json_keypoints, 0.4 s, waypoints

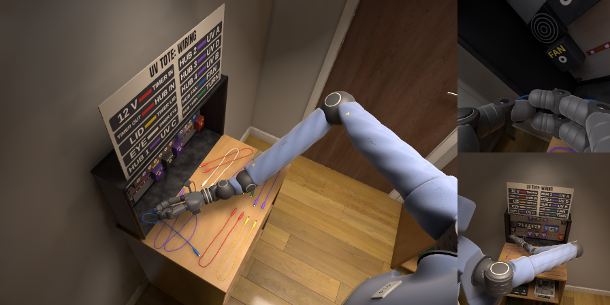R 792 159 120, 36 93 -12, 59 -32 -74, 0, tips 0 -10 158, 15 3 159, -15 7 160. Base. Camera 311 341 1132, 41 -45 -79, -68 -73 7
{"arm": {"points": [748.9, 48.2, 134.1, 786.0, 162.5, 127.3, 797.9, 156.0, 112.6], "thumb": [0.0, -9.5, 158.5], "index": [15.2, 3.5, 159.1], "middle": [-15.2, 7.2, 160.0]}, "base": [0.0, 0.0, 0.000]}

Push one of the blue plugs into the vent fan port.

{"arm": {"points": [785.5, 97.9, 116.1, 824.0, 212.0, 113.2, 839.0, 204.9, 102.0], "thumb": [0.0, -6.4, 156.4], "index": [15.2, 2.4, 158.7], "middle": [-15.2, 4.1, 158.8]}}
